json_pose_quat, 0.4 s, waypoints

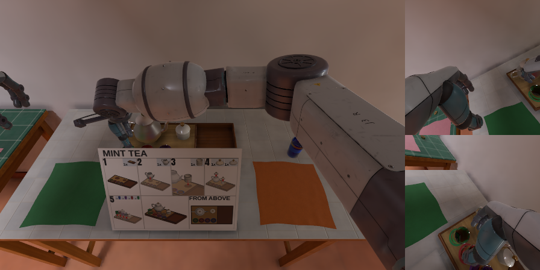R 607 279 155, -16 -13 -98, 88 43 -20, 69, tips 22 13 153, 30 103 154, 6 103 154. L 557 538 343, -1 -1 -100, -99 -13 1, 70, tips 22 -13 154, 30 -103 154, 6 -103 154. Base. Head 0 49. Camera 134 1 724, 66 0 -75, 0 -100 0
{"right": {"position": [0.607, 0.279, 0.155], "rotation": [0.033, -0.523, -0.846, 0.097], "gripper": 0.069, "thumb": [0.022, 0.013, 0.153], "index": [0.030, 0.103, 0.154], "middle": [0.006, 0.103, 0.154]}, "left": {"position": [0.557, 0.538, 0.343], "rotation": [0.005, 0.751, -0.660, -0.001], "gripper": 0.070, "thumb": [0.022, -0.013, 0.154], "index": [0.030, -0.103, 0.154], "middle": [0.006, -0.103, 0.154]}, "base": [0.000, 0.000, 0.000], "head": [-0.001, 0.849]}

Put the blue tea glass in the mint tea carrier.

{"right": {"position": [0.614, 0.182, 0.180], "rotation": [0.048, -0.549, -0.828, 0.103], "gripper": 0.076, "thumb": [0.022, 0.009, 0.153], "index": [0.030, 0.107, 0.154], "middle": [0.006, 0.106, 0.154]}, "left": {"position": [0.557, 0.537, 0.343], "rotation": [0.005, 0.751, -0.660, -0.002], "thumb": [0.021, -0.013, 0.153], "index": [0.030, -0.102, 0.154], "middle": [0.006, -0.104, 0.154]}}
